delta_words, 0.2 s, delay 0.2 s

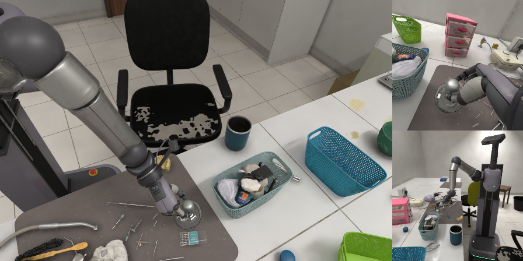R 1 620 294, 57 81 13, 21 1 -98, 18, tips 13 18 104, 13 60 105, 6 37 53, -9 36 47. Camera 703, 3 74 67, 100 -4 0

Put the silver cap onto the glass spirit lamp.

R down 1 open 4t500497500i500503500m500500500r500500500
